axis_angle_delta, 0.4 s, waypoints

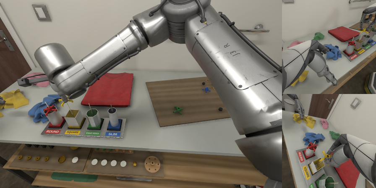R 606 180 181, 2 8 -100, 95 31 5, 4, tips 16 36 134, 17 65 135, 7 48 70, -11 46 61. L 640 491 146, -26 -43 -87, -85 53 0, 104, tips 9 10 133, 25 -112 135, 7 -113 135, -11 -113 131. Base. Head -15 40. Camera 138 -19 536, 74 -20 -64, -26 -97 0

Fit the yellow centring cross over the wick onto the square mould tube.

right position: 0.0 0.0 -4.5; rotation: -0.32 -0.62 0.71 0.2; gripper: 0.1; thumb: -0.1 0.7 -0.2; index: 0.1 -0.7 -0.2; middle: 0.0 0.0 0.0; ring: 0.0 0.0 0.0
left position: 0.0 0.0 0.0; rotation: 0.97 -0.24 -0.09 0.5
base: 0.0 0.0 0.0
